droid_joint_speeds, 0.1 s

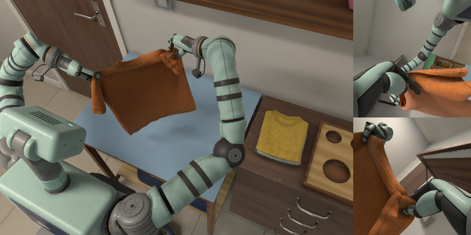R joints 90 53 -31 73 145 -82 -10, 567 -93 462, 11 56 -82, 17 80 57, 0, tips 12 30 106, 18 41 105, 3 44 107. L joints 80 69 -15 122 138 -73 -3, 369 84 462, 38 -46 -80, 19 89 -42, 0, tips 10 -63 89, 16 -28 98, 3 -63 106. Torso joints 220. Base. Camera -14 -481 1125, 45 32 -83, 46 -88 -10

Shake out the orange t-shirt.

[0.25, -0.09, -0.03, -0.28, 0.05, -0.15, 0.07, 1.00, 0.000, 0.000, 0.000, 0.000, 0.000, 0.000, 0.000, 0.000, 0.000, 0.25, -0.02, -0.08, -0.24, 0.14, -0.16, 0.02, 1.00, 0.000, 0.000, 0.000, 0.000, 0.000, 0.000, 0.000, 0.000, 0.000, 0.000, 0.000, 0.000, 0.00]
